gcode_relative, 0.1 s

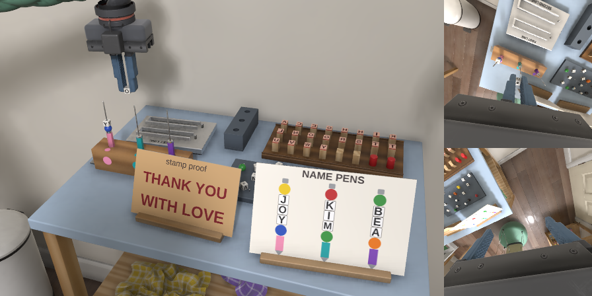R 717 -254 328, 0 0 -100, 0 -100 0, 110. L 730 397 196, 0 0 -100, 37 -93 1, 11. Camera 154 -184 553, 71 46 -54, 52 -85 -3

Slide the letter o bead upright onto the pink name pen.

T1 G91 G1 X0.0 Y0.1 Z0.0
T2 G91 G1 X-4.4 Y16.2 Z-1.2 A-0.1 B-0.1 C-2.5 S0.1
